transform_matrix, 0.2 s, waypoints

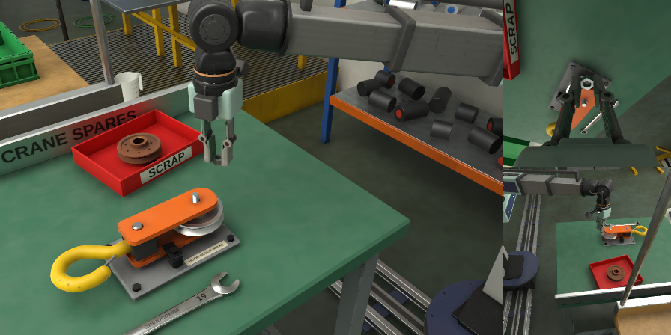R 712 -361 125, 0 0 -100, -52 85 0, 18. Base. Camera 1075 203 581, -49 -64 -59, -79 61 0
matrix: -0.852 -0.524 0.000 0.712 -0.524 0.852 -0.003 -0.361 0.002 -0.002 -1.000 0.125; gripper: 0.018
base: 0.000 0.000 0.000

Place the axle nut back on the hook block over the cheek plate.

matrix: -0.499 -0.867 0.001 0.731 -0.867 0.499 -0.003 -0.353 0.002 -0.002 -1.000 0.132; gripper: 0.000
